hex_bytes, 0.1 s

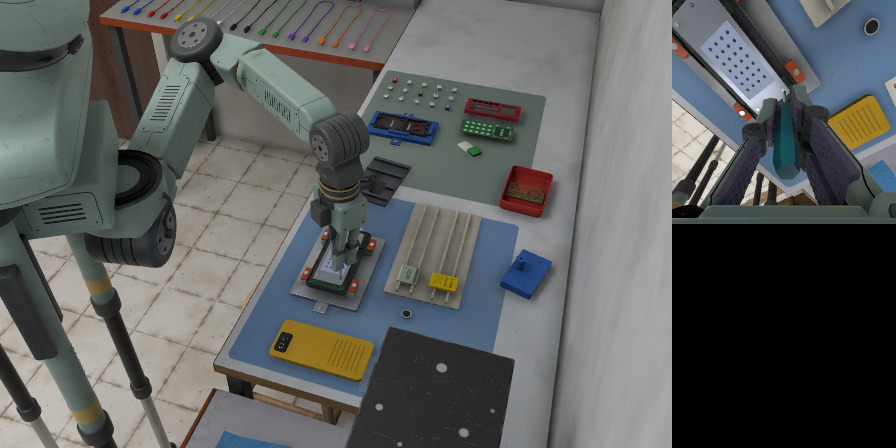R 1 822 792, 0 100 0, 54 0 -84, 12. Base. Camera 926, -1 69 73, 100 1 0

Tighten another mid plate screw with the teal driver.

7F28058177FC7FD788FFF800800800
